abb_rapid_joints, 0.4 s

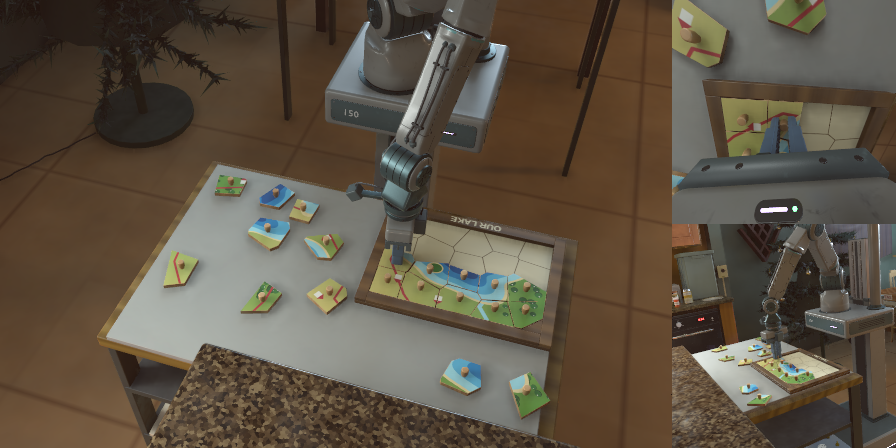R joints -42 45 -31 119 48 29 56, 476 123 825, 0 0 -100, -99 -17 0, 11. Torso joints 543. Base. Camera 1380 305 1864, -66 -22 -72, -32 95 0
MoveAbsJ [-42.3,44.8,-31.4,118.9,47.5,29.5,55.7], vmax, fine, tool0;
g_MoveTo 11.2;
Set_torso [542.8];
Set_base [0.0,0.0,0.0];

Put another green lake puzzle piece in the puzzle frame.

MoveAbsJ [-42.3,45.0,-31.2,118.9,47.6,29.4,55.6], vmax, fine, tool0;
g_MoveTo 30.2;
Set_base [0.1,0.0,0.0];
